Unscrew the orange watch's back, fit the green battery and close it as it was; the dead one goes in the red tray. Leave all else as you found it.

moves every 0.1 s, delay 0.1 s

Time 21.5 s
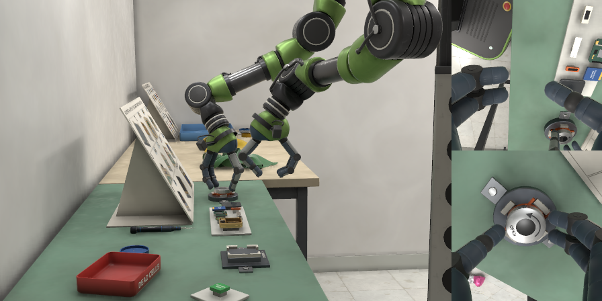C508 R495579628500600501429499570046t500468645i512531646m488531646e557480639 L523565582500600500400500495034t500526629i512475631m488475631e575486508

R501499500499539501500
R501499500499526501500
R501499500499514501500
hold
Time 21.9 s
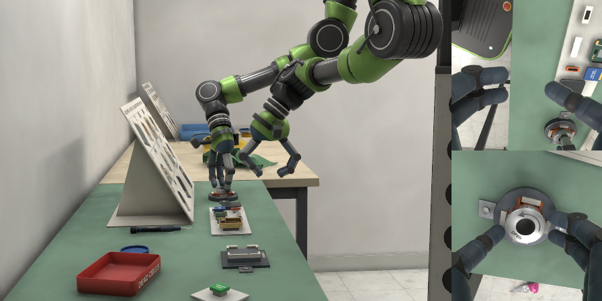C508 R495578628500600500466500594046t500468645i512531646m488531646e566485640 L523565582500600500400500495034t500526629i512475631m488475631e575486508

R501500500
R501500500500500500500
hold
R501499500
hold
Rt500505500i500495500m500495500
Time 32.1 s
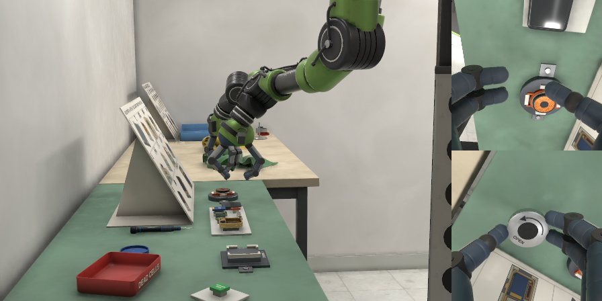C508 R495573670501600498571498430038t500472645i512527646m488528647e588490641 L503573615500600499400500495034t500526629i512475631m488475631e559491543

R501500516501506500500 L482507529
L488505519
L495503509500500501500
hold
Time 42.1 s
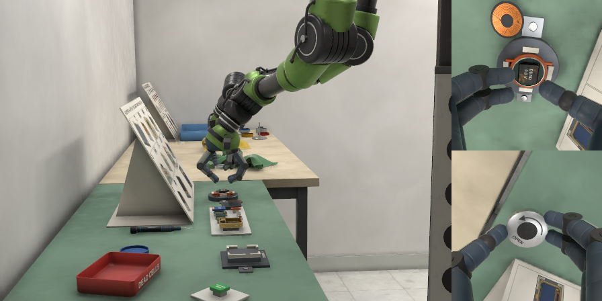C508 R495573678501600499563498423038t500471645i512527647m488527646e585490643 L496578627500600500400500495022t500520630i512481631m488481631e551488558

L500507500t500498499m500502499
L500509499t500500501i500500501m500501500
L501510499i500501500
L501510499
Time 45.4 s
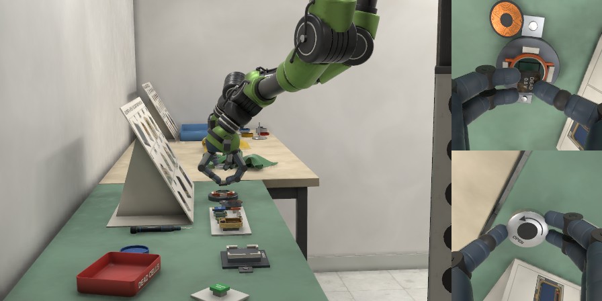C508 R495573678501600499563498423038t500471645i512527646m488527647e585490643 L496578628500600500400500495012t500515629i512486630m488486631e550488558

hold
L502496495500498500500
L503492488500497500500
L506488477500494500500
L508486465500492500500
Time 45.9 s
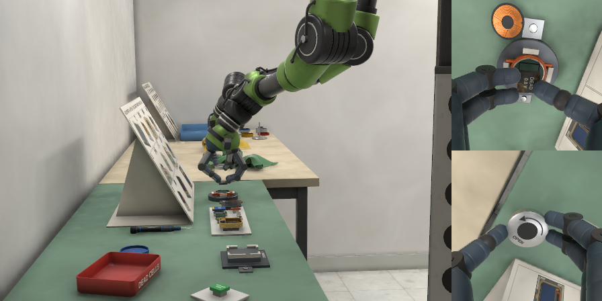C508 R495573678501600499563498423038t500471645i512527646m488527647e585490643 L496577626500600500400500493012t500515629i512486630m488486631e551488557

L510486451500489500500
L510488441500487500500
L508492434500485500500
L505496431499484500500
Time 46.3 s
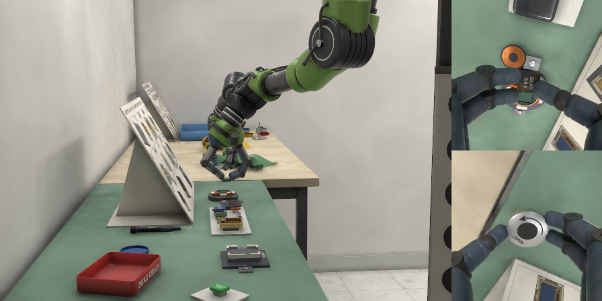C508 R495573678501600499563498423038t500471645i512527646m488527647e585490643 L498572612500600501402500482012t500515629i512486630m488486631e558491544

L500499429499484500500
L495500429499484500500
L489500430499484500500
L484499432499485500500
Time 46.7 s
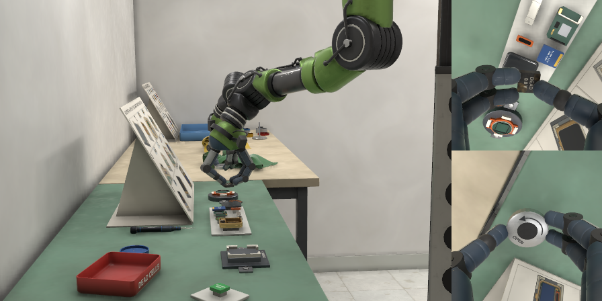C508 R495573678501600499563498423038t500471645i512527646m488527647e585490643 L498572588500600501407500464012t500515629i512486630m488486631e567491530

L478499434499485501500
L473500435499486501500
L468500438499486501500
L464500439499487501500
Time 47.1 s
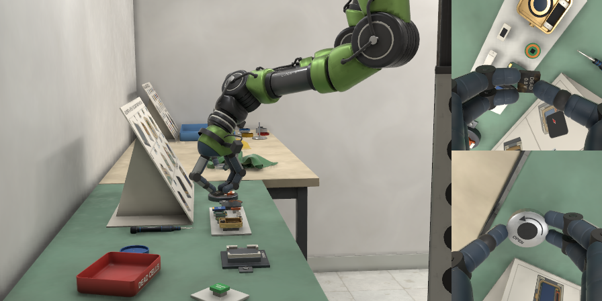C508 R495573677501600499563498423038t500471645i512527646m488527647e585490643 L491571566500600500415501448012t500515629i512486630m488486631e574490527

L460500441499487501500
L457499442499487501500
L455499444499488501500
L454499446499488500500
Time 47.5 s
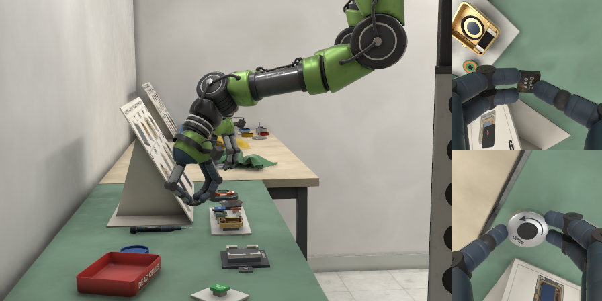C508 R495573678501600499563498423038t500471645i512527646m488527647e585490643 L478572546500600501424501435012t500515629i512486630m488486631e571491533

L452499447499489500500
L452499448499489501500
L455499453499490501500
L462499460499491501500
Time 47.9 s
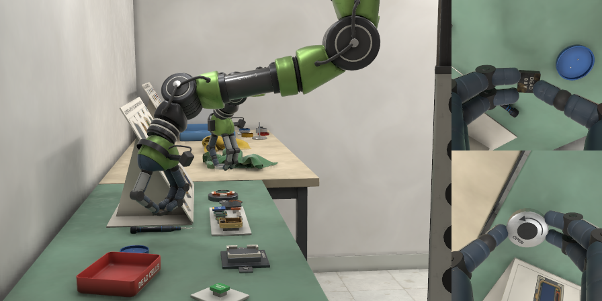C508 R495573678501600499563498423038t500471645i512527646m488527647e585490643 L462572528501600501434501425012t500515629i512486630m488486631e557491536

L471498470499494500500
L481498480499496500500
L490498489
hold
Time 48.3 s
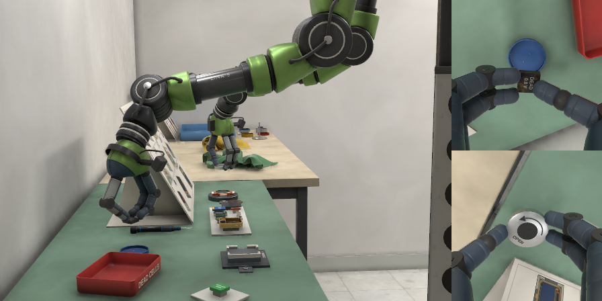C508 R495573677501600499563498423038t500471645i512527646m488527647e585490643 L451572516501600500440501420012t500515629i512486630m488486631e544489534

hold
hold
R501499500
hold
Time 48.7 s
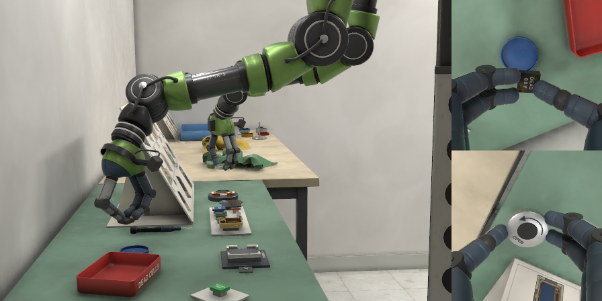C508 R495573677501600499563498423038t500471645i512527646m488527647e585490643 L450572515500600500441500419012t500515629i512486630m488486631e542489534

hold
hold
L501499501
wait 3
B500501500
B497509500
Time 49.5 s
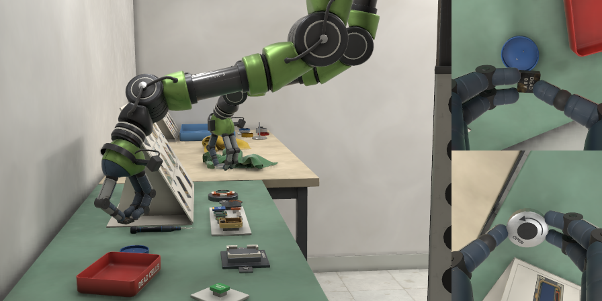C508 R495573677501600499563498423038t500471645i512527646m488527647e585490643 L450572515500600500441500419012t500515629i512486630m488486631e542489534

B491522500
B485536499
B482544499
B482545499
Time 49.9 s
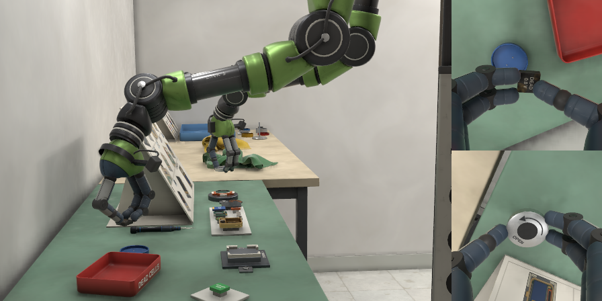C508 R495574670501600498563498422038t500471645i512527646m488527647e586490634 L450571508500600499441499419012t500515629i512486630m488486631e543489525

B485538499
B490525500
hold
hold
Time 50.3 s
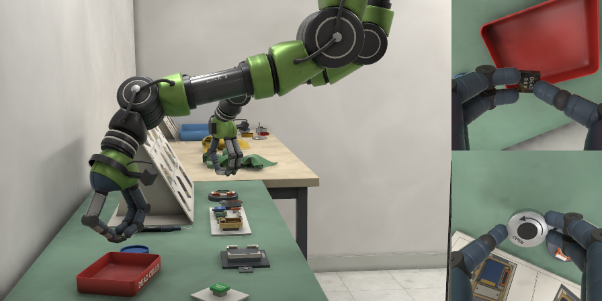C508 R496572649501600500563499422038t500471645i512527646m488527647e586490617 L450572487500600501441501420012t500515629i512486630m488486631e543489508

hold
hold
hold
hold
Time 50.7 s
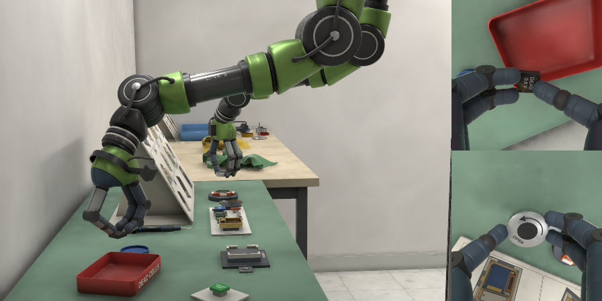C508 R496574654501600498563498422038t500471645i512527646m488527647e586490617 L450571492500600499440499420012t500515629i512486630m488486631e543489508

hold
hold
hold
hold
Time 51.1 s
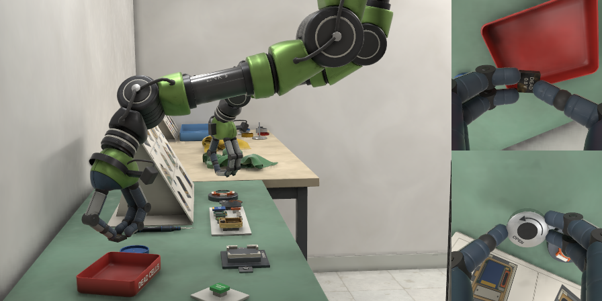C508 R496573651501600499563499422038t500471645i512527646m488527647e586490617 L450572489500600500441500419012t500515629i512486630m488486631e543489508

hold
hold
L502501496
L502504492
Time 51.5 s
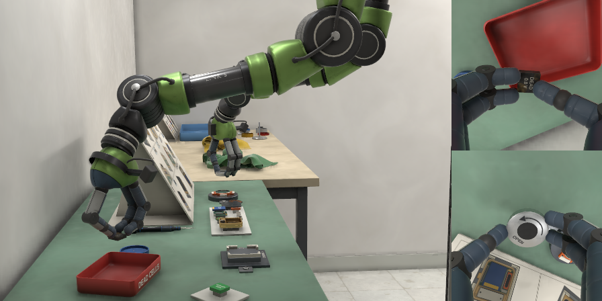C508 R496573652501600499563498422038t500471645i512527646m488527647e586490617 L450571490500600500441500420012t500515629i512486630m488486631e543489508

L503508485
L503512481
L504517479
L504521482
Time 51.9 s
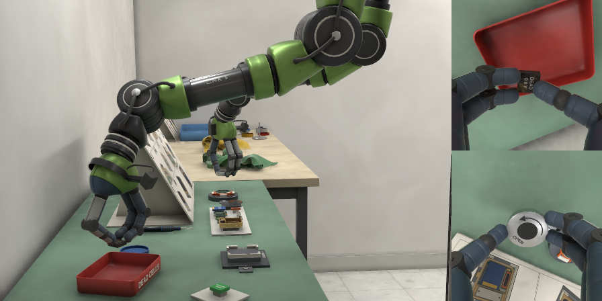C508 R496573651501600499563498422038t500471645i512527646m488527647e586490617 L451574486500600500441500420012t500515629i512486630m488486631e542489507

L503523487
L502523493500501501500
L501520498
L502515500
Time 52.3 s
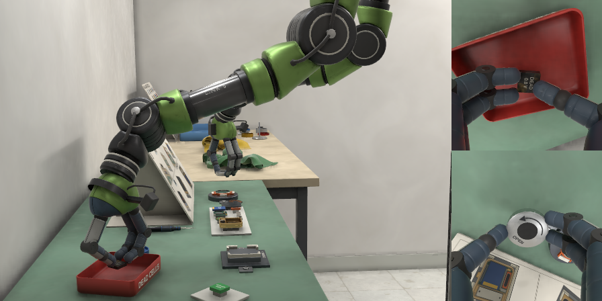C508 R496573652501600499563498422038t500471645i512527646m488527647e586490617 L451582481500600500440500420012t500515629i512486630m488486631e539488506

L501509500
L501505500
L501502500
hold
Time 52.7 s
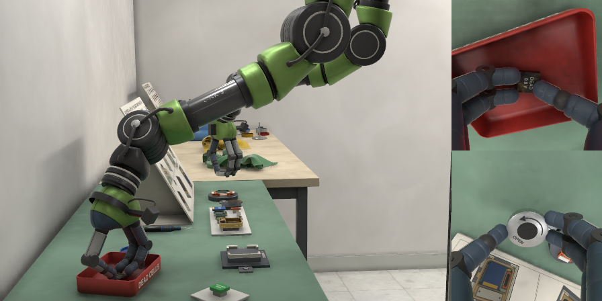C508 R496573652501600499563498422038t500471645i512527646m488527647e586490617 L451586480500600500440500420012t500515629i512486630m488486631e537487505

hold
Lt500496498i500503499m500503499
Lt500499500i500501500m500501500
Lt500501500i500499500m500499500
Lt500503500i500498500m500498500
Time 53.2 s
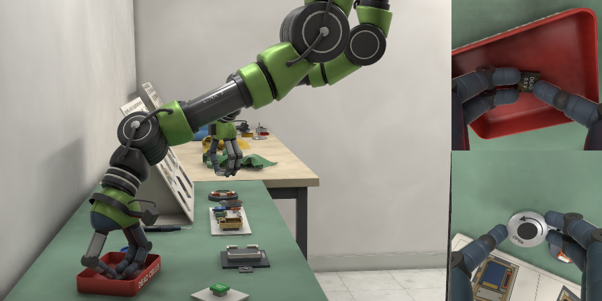C508 R496573652501600499563498422038t500471645i512527646m488527647e586490617 L451586480500600500440500420012t500515629i512485631m488485631e536487505

Lt500504500i500496500m500496500
Lt500505500i500495500m500495500
Lt500504500
Li500497500m500497500
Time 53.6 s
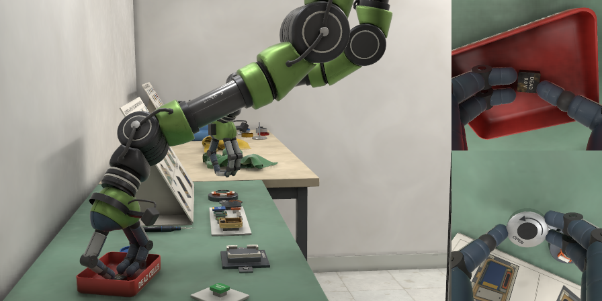C508 R496573652501600499563498422038t500471645i512527646m488527647e586490617 L451586481500600500440500420020t500519629i512482631m488482631e536487505

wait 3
L501497500
L501495500
L501489500
L502483500
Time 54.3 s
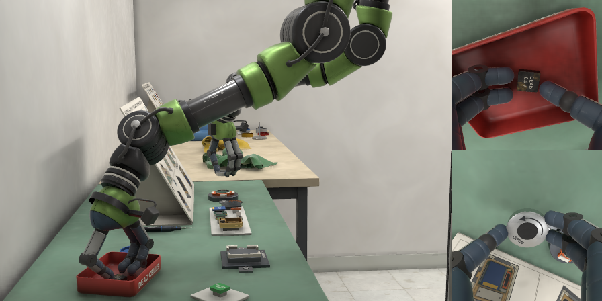C508 R496573652501600499563498422038t500471645i512527646m488527647e586490617 L451586481500600500440500420024t500521629i512479631m488479631e537487505

L507477498
L514473495
L527473491500501500500
L537476487500503500500
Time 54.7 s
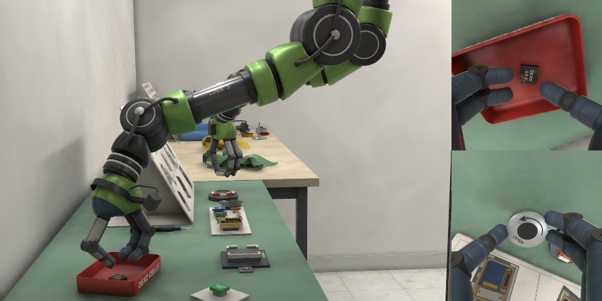C508 R496573652501600499563498422038t500471645i512527646m488527647e586490617 L453579480500600500440500420024t500521629i512479631m488479631e542489506

L550483483500504500500
L558489479500504500500
L563495477500504500500
Rt500508498i500495499m500493498 L563498477500504500500
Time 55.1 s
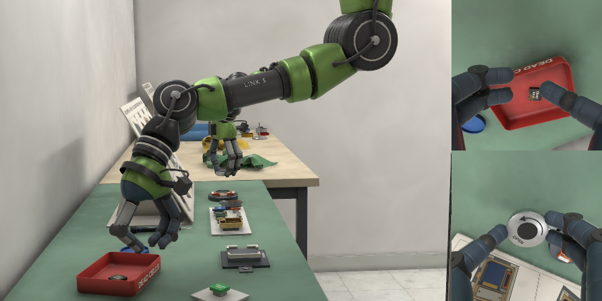C508 R496573652501600499563498422038t500471645i512527646m488527647e586490617 L468573474500600500437500422024t500521629i512479631m488479631e559491508

L558501480500504500500
L550502482500503500500
L538502487
L526501491499502499500
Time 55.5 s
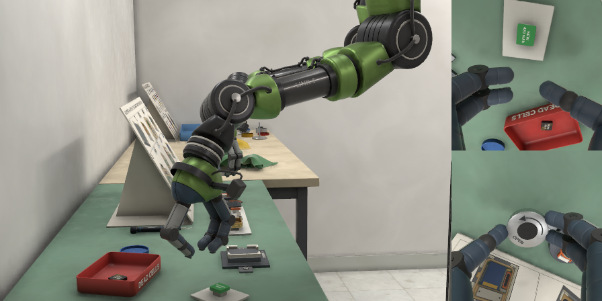C508 R496573652501600499563498422038t500471645i512527646m488527646e586490617 L487573467499600501433500425024t500521629i512479631m488479631e574491514

L514500495
L507500497
L503500499500500500500
hold
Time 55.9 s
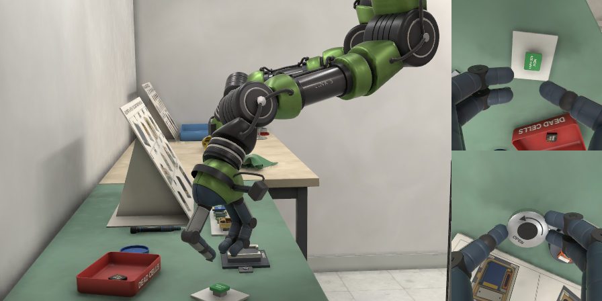C508 R496573652501600499563498422038t500471645i512527646m488527646e586490617 L494573465500600500432500427024t500521629i512479631m488479631e577490517

hold
L501504499i500501500m500501500
L501509498t500498499i500502499m500502499
L500517496500501500500t500500501i500501500m500501500
